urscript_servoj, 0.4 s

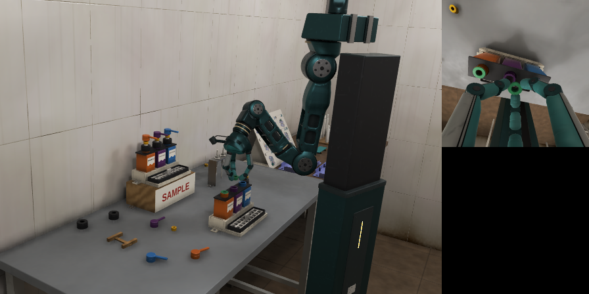R joints -51 -3 143 27 -108 152, 208 231 166, 1 -1 -100, 8 -100 1, 22, tips 0 -20 152, 17 10 153, -17 10 152. Torso joints 778. Base. Camera -895 1267 702, 73 -63 -28, -64 -76 6
servoj([-0.8860, -0.0562, 2.5021, 0.4760, -1.8768, 2.6523])
rq_move(217)
set_thumb([0.000, -0.020, 0.152])
set_index([0.017, 0.010, 0.153])
set_middle([-0.017, 0.010, 0.152])
set_torso([0.778])
set_base([0.000, 0.000, 0.0000])

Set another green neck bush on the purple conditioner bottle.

servoj([-0.9183, -0.0606, 2.4640, 0.4815, -1.8313, 2.6313])
rq_move(243)
set_thumb([0.000, -0.017, 0.151])
set_index([0.012, 0.007, 0.151])
set_middle([-0.012, 0.007, 0.150])
set_base([0.000, 0.000, 0.0001])
